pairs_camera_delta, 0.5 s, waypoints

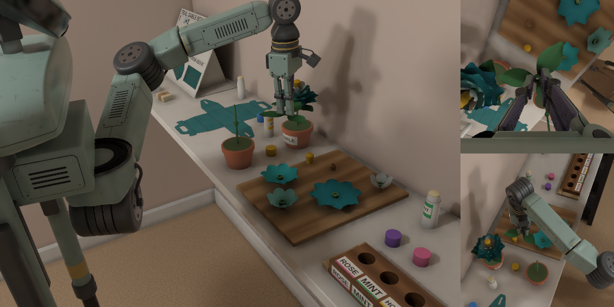R 146 -121 1092, 10 87 49, -51 47 -72, 14. Camera 633, -9 -87 -49

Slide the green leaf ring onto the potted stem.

position x=-124 y=-50 z=+21 rotation rx=-0.2 ry=-0.1 rz=+0.3 grip=-4
